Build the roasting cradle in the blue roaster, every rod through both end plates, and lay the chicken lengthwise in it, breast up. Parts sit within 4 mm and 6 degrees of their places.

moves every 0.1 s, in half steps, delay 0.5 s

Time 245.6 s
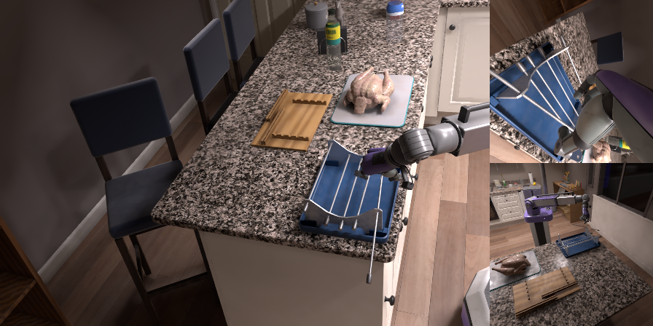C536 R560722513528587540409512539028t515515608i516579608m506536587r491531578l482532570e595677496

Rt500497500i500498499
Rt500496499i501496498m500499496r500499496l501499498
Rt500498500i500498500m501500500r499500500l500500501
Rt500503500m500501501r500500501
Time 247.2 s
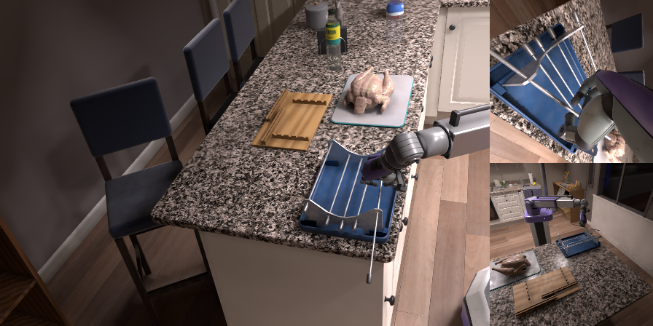C536 R564733518534587535411519541002t517532604i518562604m506536586r492531578l482532570e596685500

Ri501495499
Rt500502500i501496499
Ri501496499
Rt500502500i500496499
Rt500500499i500499499m500500499
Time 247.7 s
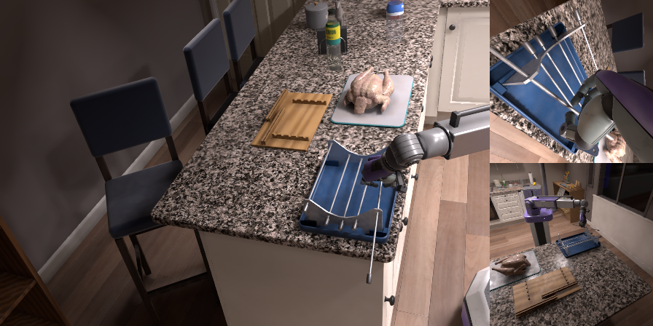C536 R564733518534587535411519541000t517534604i519561604m506536587r492531578l482532570e597685501

Rt500502497i500498498m500498496r500499496l501500497
Rt501502497m500498496l502499496
Rt501504498i501497499m500498496r500499496
Rm500498496r500499496l501499496
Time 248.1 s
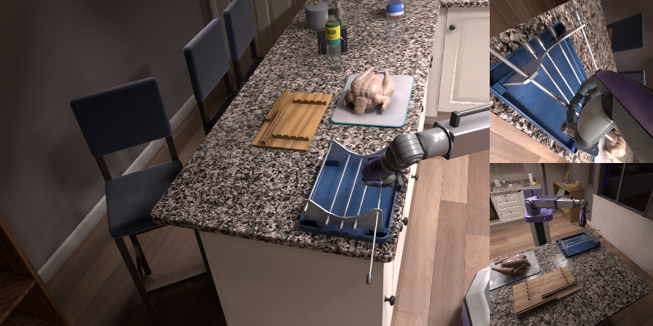C536 R564733518534587535411519541000t517538604i520555603m506536587r492531578l482532570e597685501

Rt500503499m500498496r500499496l501499496
Rt500504499i500497499m500499496r500499496l501500496
Rm500499496r500499496l501500497
Rm500499496r500499496
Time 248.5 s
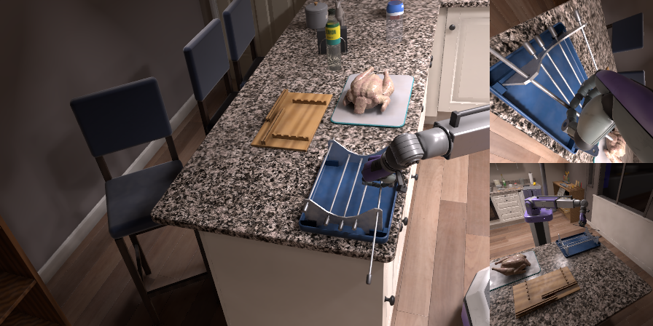C536 R564733518534587535411519541000t518539603i520554602m506534584r492531575l483531567e597685501

Ri501496498m500500497r500499496l500500498
hold
Rm500500498r500500497
hold
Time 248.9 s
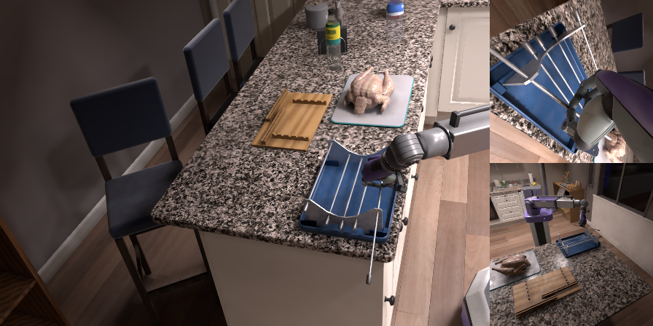C536 R564733518534587535411519541000t518539603i520553602m506533579r492529571l483530563e597685501

R504502502495500502500i500497498m500500498l501501500
R504504505491502504500
R505506507486502506500
R505508507485502508500r499501498
R503510506483502507500
